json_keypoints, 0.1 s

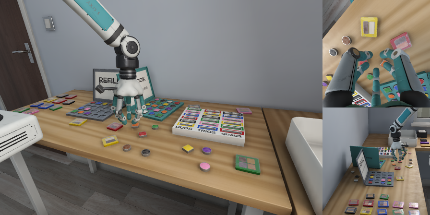R 374 -269 57, -15 2 -99, 99 -8 -15, 39, tips 0 -27 146, 26 -9 147, 16 22 147, -16 22 147, -26 -8 147. Base. Camera -115 -586 333, 86 33 -38, 34 -94 -4
{"arm": {"points": [391.9, -270.7, 175.9, 345.0, -266.3, 61.6, 402.9, -271.2, 52.8], "thumb": [0.0, -27.5, 146.4], "index": [26.2, -8.5, 146.7], "middle": [16.3, 22.0, 146.6], "ring": [-16.1, 22.0, 146.7], "little": [-25.9, -8.4, 146.8]}, "base": [0.0, 0.0, 0.000]}

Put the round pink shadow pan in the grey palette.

{"arm": {"points": [365.2, -327.9, 175.7, 322.5, -324.5, 59.8, 380.6, -330.0, 53.1], "thumb": [0.0, -28.1, 146.7], "index": [26.8, -8.2, 146.7], "middle": [15.8, 22.2, 146.8], "ring": [-16.2, 22.3, 146.8], "little": [-26.2, -8.6, 146.9]}}
